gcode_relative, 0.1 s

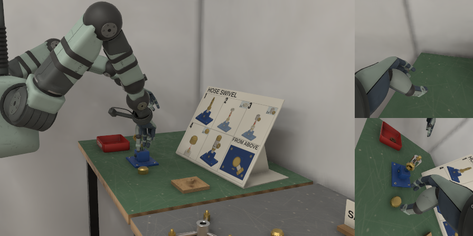R 437 -192 95, -5 8 -100, 86 51 0, 50, tips 13 8 105, 20 71 106, 6 70 106, -8 34 55. L 734 116 153, 31 -49 -82, -85 -53 0, 33, tips 13 -7 105, 12 -70 105, 5 -36 62, -9 -34 55. Base. Camera -289 -1190 442, 65 73 -20, 75 -66 1

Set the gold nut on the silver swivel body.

T1 G91 G1 X-0.2 Y-0.5 Z-7.7 A-1.1 B-0.8 C3.4 S50.8
T2 G91 G1 X0.0 Y0.0 Z0.0 A0.0 B0.0 C0.0 S33.2
